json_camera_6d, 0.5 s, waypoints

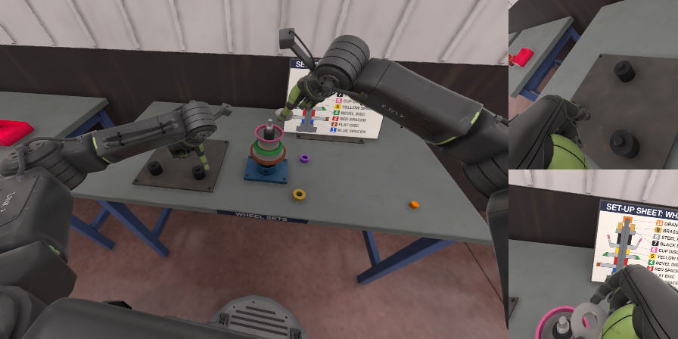R 85 -162 519, -44 45 78, 39 -68 61, 28, tips 16 17 124, 15 75 125, 7 45 63, -10 43 56, -22 42 51. L -193 -32 600, 0 67 74, 79 46 -41, 71, tips 15 12 123, 15 -104 124, 6 -44 74, -10 -40 66, -21 -39 60. Base. Camera 1343, 0 -67 -74
{"right": {"position": [0.085, -0.162, 0.519], "rotation": [-0.810, -0.574, -0.122, 0.392, -0.685, 0.615], "gripper": 0.028, "thumb": [0.016, 0.017, 0.124], "index": [0.015, 0.075, 0.125], "middle": [0.007, 0.045, 0.063], "ring": [-0.010, 0.043, 0.056], "little": [-0.022, 0.042, 0.051]}, "left": {"position": [-0.193, -0.032, 0.600], "rotation": [0.617, -0.585, 0.526, 0.787, 0.459, -0.412], "gripper": 0.071, "thumb": [0.015, 0.012, 0.123], "index": [0.015, -0.104, 0.124], "middle": [0.006, -0.044, 0.074], "ring": [-0.010, -0.040, 0.066], "little": [-0.021, -0.039, 0.060]}, "base": [0.000, 0.000, 0.000]}

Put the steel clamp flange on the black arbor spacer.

{"right": {"position": [0.049, -0.155, 0.550], "rotation": [-0.810, -0.574, -0.121, 0.393, -0.685, 0.614], "gripper": 0.012, "thumb": [0.016, 0.033, 0.122], "index": [0.016, 0.060, 0.122], "middle": [0.007, 0.045, 0.063], "ring": [-0.010, 0.044, 0.055], "little": [-0.022, 0.042, 0.051]}, "left": {"position": [-0.194, -0.032, 0.600], "rotation": [0.617, -0.585, 0.526, 0.787, 0.459, -0.412], "gripper": 0.071, "thumb": [0.015, 0.012, 0.124], "index": [0.016, -0.105, 0.124], "middle": [0.006, -0.043, 0.073], "ring": [-0.010, -0.040, 0.066], "little": [-0.021, -0.039, 0.060]}, "base": [0.000, 0.000, 0.000]}
